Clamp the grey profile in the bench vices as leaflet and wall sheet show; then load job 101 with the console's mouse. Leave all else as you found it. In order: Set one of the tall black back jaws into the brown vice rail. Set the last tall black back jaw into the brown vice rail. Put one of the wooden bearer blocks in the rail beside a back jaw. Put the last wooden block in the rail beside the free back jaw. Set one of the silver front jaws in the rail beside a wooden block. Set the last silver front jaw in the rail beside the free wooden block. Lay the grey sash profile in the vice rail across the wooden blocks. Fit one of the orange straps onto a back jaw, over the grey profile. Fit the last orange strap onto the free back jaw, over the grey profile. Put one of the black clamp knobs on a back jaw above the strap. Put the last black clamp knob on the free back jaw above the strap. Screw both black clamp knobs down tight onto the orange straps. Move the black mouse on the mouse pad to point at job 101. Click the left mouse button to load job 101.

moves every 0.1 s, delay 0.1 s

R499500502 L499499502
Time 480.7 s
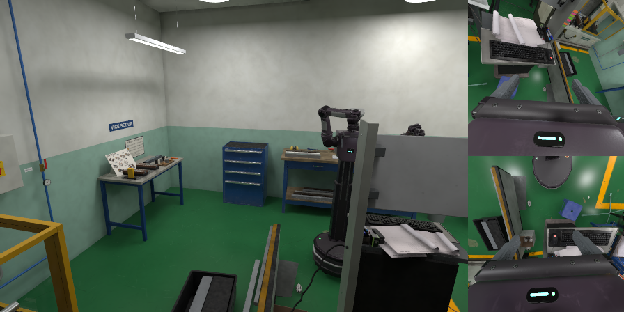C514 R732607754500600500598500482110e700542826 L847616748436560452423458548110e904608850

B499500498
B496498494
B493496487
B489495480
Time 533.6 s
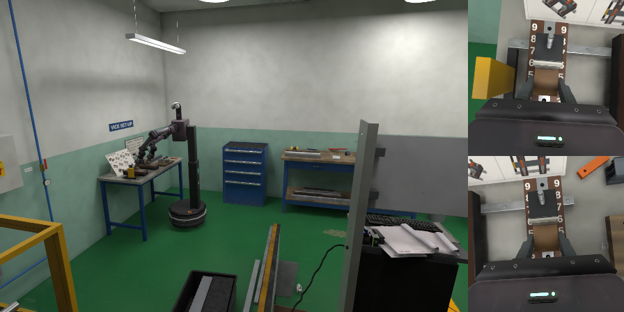C514 R213731999454588512525500597047e260651999 L197731999454588512525500597047e275619971

R501504501 L501504501
R501505501 L501504501
R501505501 L501505501
R501504501 L501505501
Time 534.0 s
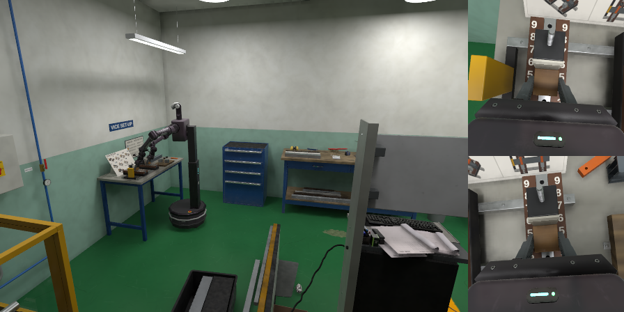C514 R213733999454588512525500597047e260652999 L197733999454588511525500597047e274620972

R502504501 L502504501
R502505501 L502504501
R502503501 L502503501
R502501501
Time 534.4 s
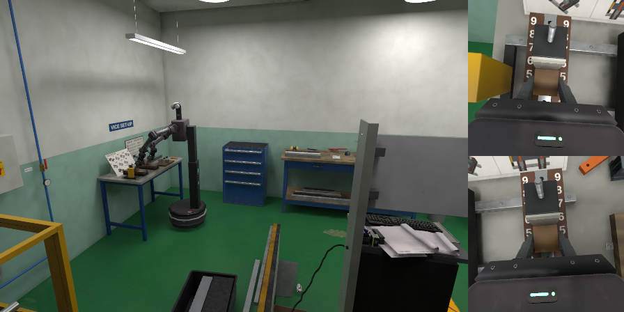C514 R213736999454588512525500597047e260652999 L197736999454588511525501597047e273621972

hold
hold
R501499501500500500500 L501499501500500500500
hold
hold
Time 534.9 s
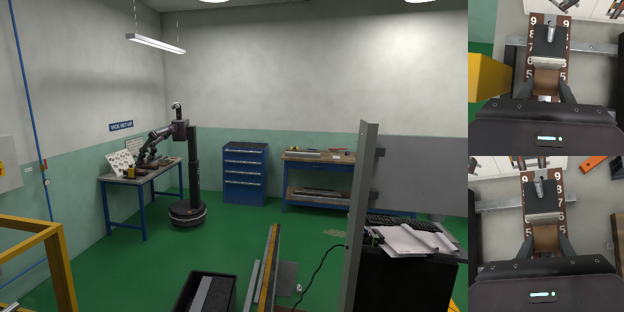C514 R213736999454588511525500597047e260652999 L197736999454588511525501597047e273621973

hold
R501499501500500500528 L501499500500500500528
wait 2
L501499501
hold
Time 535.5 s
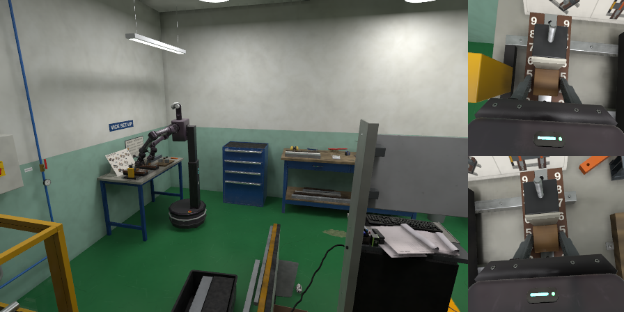C514 R213736999454588511525500597061e260652999 L197736999454588511525501597066e273621972

hold
hold
hold
R501488501 L502486502
R502477503 L503474505
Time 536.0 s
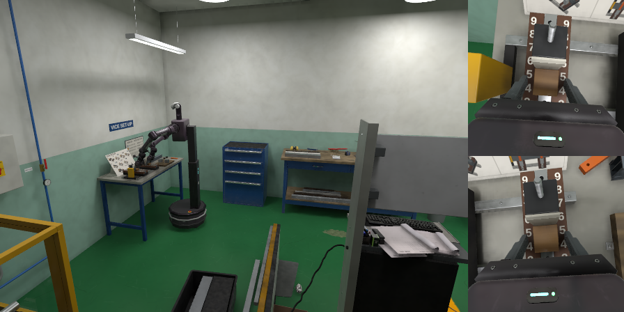C514 R213735999454588512525500597075e260652999 L197735999454588511525501597075e273621972

R505476515 L507475519500499500500
R508482528500499500500 L512484535500498499500
R508489538500498500500 L513491546500498500500
R509495544500498500500 L513496550500498500500e478505517
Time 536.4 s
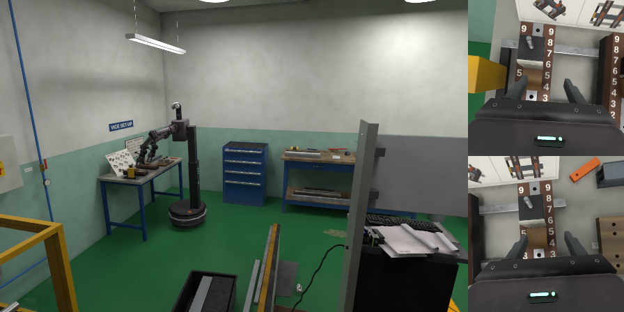C514 R216726999454588510523501597075e260651999 L201726999454588511523500597075e275619971

R510497546500497500500 L514498551500497500500e474504520
R511497545 L515498550
R514498544501498500500 L516499550500498500500
R516498543501498500500 L516500550500498500500
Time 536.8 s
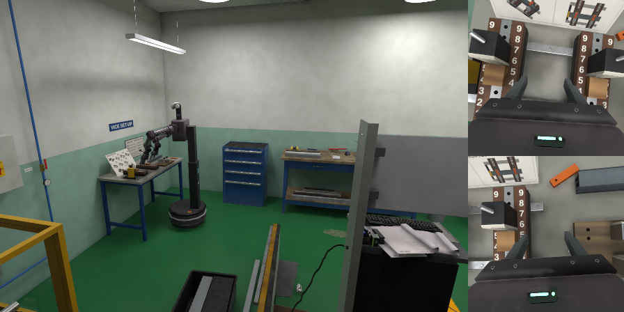C514 R220725999453588509520501598075e263649999 L206725999454588509520500598075e265621979

R518499542500498500500 L515499550500498500500
R521500541500498500500 L515500550500498500500e474512538
R523500541500497500500 L514501551500498500500
R525500539500497500500 L514501550500497500500
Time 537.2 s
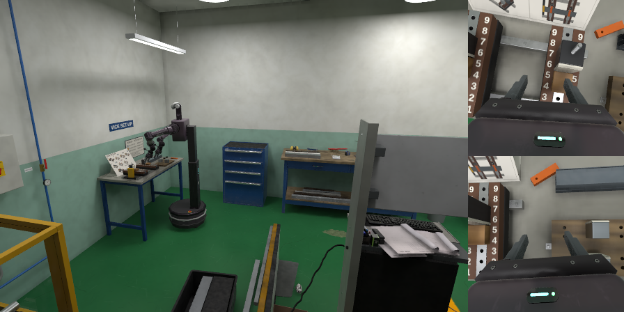C514 R228725999453588508516500599075e271644999 L213726999453588508517500599075e253626994

R527500537500498500500 L515501550500497500500
R528500536500498500500 L515501549500497500500
R528500536500497500500 L515502549500497500500
R529501535500497500500 L515502548500498500500
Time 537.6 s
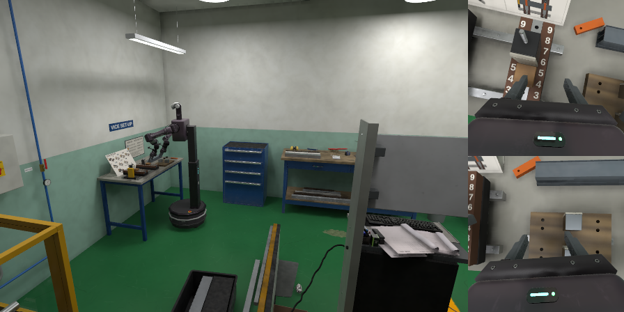C514 R240725999453588506512500599075e286635999 L219727999453588506512500599075e246635999

R529501532500497500500 L515502547500498500500
R528501529 L514502545500498500500e503511551
R523500523500498500500 L511502536500498500500
R516500516 L508501525
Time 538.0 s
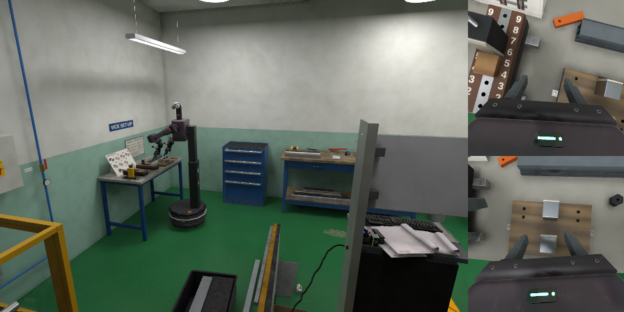C514 R252726999453588504509500600075e306625999 L225728999453588504509501600075e246642999

R508500507 L504500512
hold
R501500498 L501500498
hold
